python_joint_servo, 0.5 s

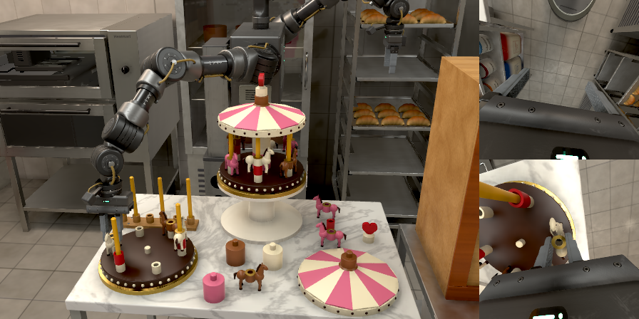R joints 72 134 -140 58 -25 35 -56, -270 -806 77, 0 -16 -99, -100 -3 0, 25. L joints 131 -10 -115 70 -74 48 168, 527 -26 363, 0 0 -100, 0 100 0, 110. Torso joints 825. Base. Camera 213 -1803 755, -13 91 -40, 99 13 -2
right.servo_j([1.250, 2.336, -2.439, 1.014, -0.436, 0.615, -0.977])
right.gripper.move(0.025)
left.servo_j([2.283, -0.174, -2.006, 1.223, -1.299, 0.846, 2.927])
left.gripper.move(0.110)
torso.move(0.825)
base.move(0.000, 0.000, 0.000)

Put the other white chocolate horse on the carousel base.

right.servo_j([1.251, 2.335, -2.440, 1.012, -0.436, 0.616, -0.978])
right.gripper.move(0.038)
